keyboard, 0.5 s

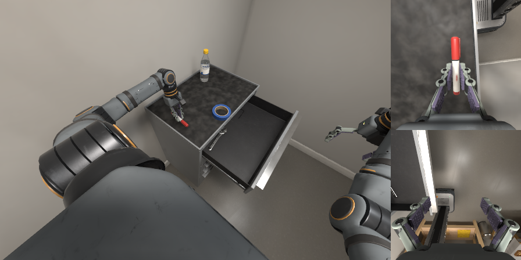R 548 454 231, 0 100 0, 76 0 -65, 106. L -91 581 493, 17 97 -18, -73 0 -68, 15. Camera 1595, 0 82 57, 100 0 0

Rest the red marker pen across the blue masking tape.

R> w1 L> d108 r10 w36 i1 q11 l1 x15
